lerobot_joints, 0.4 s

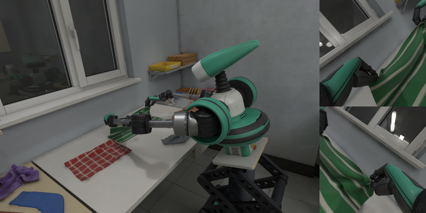R joints 77 26 -44 37 99 -31 -54, 824 -246 873, 50 25 -83, 74 37 56, 0, tips 14 51 120, 24 58 126, 4 51 124, -13 49 121, -28 51 109. L joints 99 22 -109 42 -5 11 104, 826 128 873, 50 -26 -83, -71 42 -56, 0, tips 15 -47 124, 24 -53 127, 2 -46 125, -13 -47 122, -28 -49 110. Torso joints 175. Base. Camera -257 883 1442, 60 -72 -35, -78 -61 -9
{"right_j1.pos": 77.3, "right_j2.pos": 26.2, "right_j3.pos": -44.0, "right_j4.pos": 37.4, "right_j5.pos": 99.5, "right_j6.pos": -31.3, "right_j7.pos": -53.8, "right_grip.pos": 0, "right_thumb_x.pos": 14.3, "right_thumb_y.pos": 51.2, "right_thumb_z.pos": 120.1, "right_index_x.pos": 23.6, "right_index_y.pos": 57.8, "right_index_z.pos": 126.2, "right_middle_x.pos": 3.9, "right_middle_y.pos": 50.9, "right_middle_z.pos": 123.8, "right_ring_x.pos": -12.9, "right_ring_y.pos": 49.0, "right_ring_z.pos": 121.4, "right_little_x.pos": -27.8, "right_little_y.pos": 50.9, "right_little_z.pos": 109.4, "left_j1.pos": 98.8, "left_j2.pos": 22.4, "left_j3.pos": -108.6, "left_j4.pos": 41.6, "left_j5.pos": -5.2, "left_j6.pos": 11.1, "left_j7.pos": 103.7, "left_grip.pos": 0, "left_thumb_x.pos": 15.3, "left_thumb_y.pos": -47.4, "left_thumb_z.pos": 124.2, "left_index_x.pos": 24.0, "left_index_y.pos": -53.5, "left_index_z.pos": 126.7, "left_middle_x.pos": 2.4, "left_middle_y.pos": -46.4, "left_middle_z.pos": 125.3, "left_ring_x.pos": -13.0, "left_ring_y.pos": -47.1, "left_ring_z.pos": 121.6, "left_little_x.pos": -27.9, "left_little_y.pos": -49.3, "left_little_z.pos": 109.6, "t1.pos": 174.6, "forward.pos": 0.0, "left.pos": 0.0, "turn_left.pos": 0.0}

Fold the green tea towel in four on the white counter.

{"right_j1.pos": 80.9, "right_j2.pos": 25.6, "right_j3.pos": -44.6, "right_j4.pos": 31.2, "right_j5.pos": 100.6, "right_j6.pos": -46.3, "right_j7.pos": -60.3, "right_grip.pos": 0, "right_thumb_x.pos": 18.2, "right_thumb_y.pos": 68.0, "right_thumb_z.pos": 110.9, "right_index_x.pos": 20.0, "right_index_y.pos": 39.1, "right_index_z.pos": 118.3, "right_middle_x.pos": 4.5, "right_middle_y.pos": 46.2, "right_middle_z.pos": 121.5, "right_ring_x.pos": -12.9, "right_ring_y.pos": 49.0, "right_ring_z.pos": 121.3, "right_little_x.pos": -27.8, "right_little_y.pos": 50.9, "right_little_z.pos": 109.4, "left_j1.pos": 102.5, "left_j2.pos": 21.2, "left_j3.pos": -117.8, "left_j4.pos": 38.7, "left_j5.pos": -7.1, "left_j6.pos": 25.6, "left_j7.pos": 108.9, "left_grip.pos": 0, "left_thumb_x.pos": 19.1, "left_thumb_y.pos": -75.8, "left_thumb_z.pos": 109.8, "left_index_x.pos": 18.7, "left_index_y.pos": -32.4, "left_index_z.pos": 117.3, "left_middle_x.pos": 4.6, "left_middle_y.pos": -38.8, "left_middle_z.pos": 121.2, "left_ring_x.pos": -13.0, "left_ring_y.pos": -47.4, "left_ring_z.pos": 121.6, "left_little_x.pos": -27.9, "left_little_y.pos": -49.3, "left_little_z.pos": 109.6, "t1.pos": 174.6, "forward.pos": 0.0, "left.pos": 0.0, "turn_left.pos": 0.0}
